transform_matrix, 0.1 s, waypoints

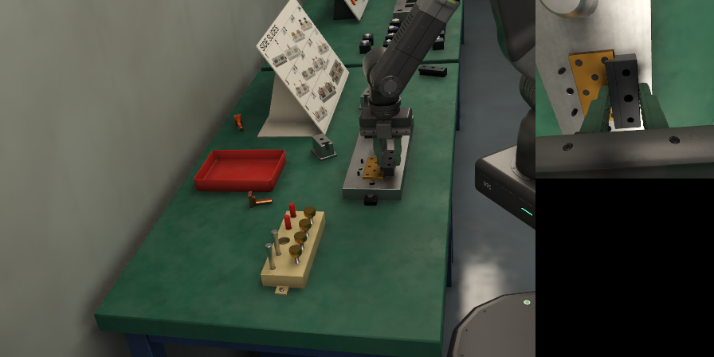R 354 -190 57, 0 0 -100, -79 62 0, 30. Base. Camera 1015 976 830, -26 -82 -51, -91 38 -15
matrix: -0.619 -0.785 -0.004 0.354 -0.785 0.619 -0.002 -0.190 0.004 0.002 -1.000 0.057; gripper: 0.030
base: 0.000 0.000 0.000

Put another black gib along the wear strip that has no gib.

matrix: -0.611 -0.792 -0.003 0.355 -0.792 0.611 -0.004 -0.190 0.005 0.001 -1.000 0.052; gripper: 0.000
